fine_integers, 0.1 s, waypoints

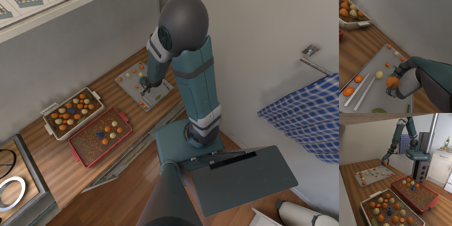R 461 201 115, 0 2 -100, 92 40 1, 30, tips 15 24 124, 21 68 125, 4 68 125. Base. Camera -6 159 790, 35 -9 -93, -25 -97 0
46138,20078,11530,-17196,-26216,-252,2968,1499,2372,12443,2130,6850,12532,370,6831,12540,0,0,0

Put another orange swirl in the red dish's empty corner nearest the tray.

42251,30054,11535,-14102,-28007,-272,1526,1640,4037,12058,2090,5875,12328,396,6224,12339,0,2,6
